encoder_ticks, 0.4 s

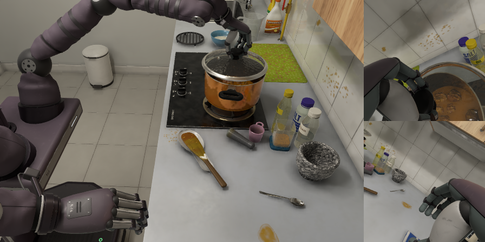R joints -4 -4 -45 127 -105 -39 58, 520 -421 233, 38 19 -90, 88 22 42, 50, tips 15 9 140, 21 74 141, 4 75 141, -13 75 136, -27 78 121. L joints 5 45 26 60 -68 55 49, 821 256 265, 5 3 -100, -95 -31 -6, 22, tips 16 -20 139, 21 -56 140, 3 -59 141, -13 -54 137, -27 -56 121. Torso joints 539. Camera 652 -721 771, -3 76 -65, 100 4 0
2001,1999,1533,3492,853,1608,2703,50,15,9,140,21,74,141,4,75,141,-13,75,136,-27,78,121,2110,2565,2347,2727,1279,2679,2603,22,16,-20,139,21,-56,140,3,-59,141,-13,-54,137,-27,-56,121,539

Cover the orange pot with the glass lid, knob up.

2001,1999,1532,3492,853,1608,2703,50,15,9,140,20,74,141,4,75,141,-13,75,136,-27,78,121,2133,2603,2353,2656,1299,2679,2544,7,14,-43,134,20,-45,136,5,-45,134,-12,-49,134,-27,-56,121,539
